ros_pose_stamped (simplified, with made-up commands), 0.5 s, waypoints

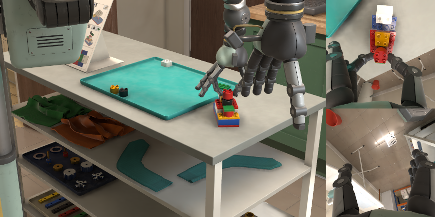R 383 -551 345, 0 0 -100, 0 100 0, 126, tips 0 -75 145, 23 74 147, 0 74 147, -23 74 147. L 577 82 98, -6 3 -100, 96 -26 -6, 26, tips 0 23 145, 23 -88 140, 0 -21 146, -23 -82 144. Base. Camera -42 -1297 702, 26 88 -40, 96 -29 -1
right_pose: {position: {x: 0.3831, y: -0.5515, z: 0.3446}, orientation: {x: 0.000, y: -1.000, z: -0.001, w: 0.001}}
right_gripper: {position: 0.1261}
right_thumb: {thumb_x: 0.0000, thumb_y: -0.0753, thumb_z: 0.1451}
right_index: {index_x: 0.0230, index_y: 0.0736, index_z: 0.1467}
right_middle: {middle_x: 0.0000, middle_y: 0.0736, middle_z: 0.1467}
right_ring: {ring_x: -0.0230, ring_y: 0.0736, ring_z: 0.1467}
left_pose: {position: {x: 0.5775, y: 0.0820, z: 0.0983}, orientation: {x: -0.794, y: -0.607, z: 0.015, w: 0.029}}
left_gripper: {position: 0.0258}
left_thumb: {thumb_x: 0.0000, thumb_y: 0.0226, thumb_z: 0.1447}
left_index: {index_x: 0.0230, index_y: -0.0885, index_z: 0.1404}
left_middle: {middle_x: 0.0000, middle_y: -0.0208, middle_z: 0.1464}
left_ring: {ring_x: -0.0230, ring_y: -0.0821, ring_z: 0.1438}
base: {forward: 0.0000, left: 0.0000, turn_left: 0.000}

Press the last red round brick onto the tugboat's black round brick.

right_pose: {position: {x: 0.3829, y: -0.5502, z: 0.3453}, orientation: {x: 0.000, y: -1.000, z: 0.000, w: 0.001}}
left_pose: {position: {x: 0.5768, y: 0.0825, z: 0.0864}, orientation: {x: -0.794, y: -0.607, z: 0.016, w: 0.022}}
left_gripper: {position: 0.0110}
left_thumb: {thumb_x: 0.0000, thumb_y: 0.0099, thumb_z: 0.1401}
left_index: {index_x: 0.0230, index_y: -0.0893, index_z: 0.1399}
left_middle: {middle_x: 0.0000, middle_y: -0.0008, middle_z: 0.1393}
left_ring: {ring_x: -0.0230, ring_y: -0.0817, ring_z: 0.1440}
base: {forward: -0.0002, left: 0.0002, turn_left: 0.000}
